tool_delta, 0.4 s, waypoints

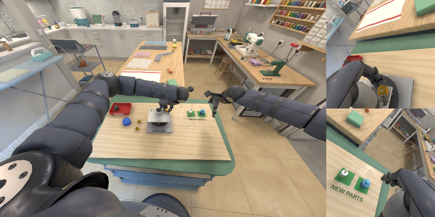R 300 478 467, 0 100 0, 14 0 99, 96, tips 15 -12 123, 21 106 124, 4 106 125, -13 107 122, -28 104 102. L 28 513 490, 1 100 0, 65 0 -76, 15, tips 14 -32 124, 23 -62 125, 6 -63 124, -10 -43 56, -22 -42 51. Base. Head 22 46. Camera 645, 0 72 70, 100 0 0

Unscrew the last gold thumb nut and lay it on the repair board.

R501500500 L499498495500500550504t500503500i500497500m500497500r500500500l500500500 B500500500
